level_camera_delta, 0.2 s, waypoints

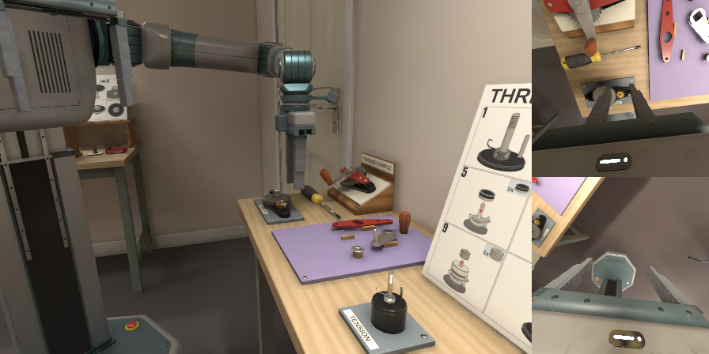R -272 3 477, 0 100 0, -65 0 -76, 128. L 63 211 737, -2 100 0, 23 1 -97, 43. Base. Camera 289, -1 26 97, 100 4 0

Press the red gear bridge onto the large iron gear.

R500500500500500500500 L554500446499501503500
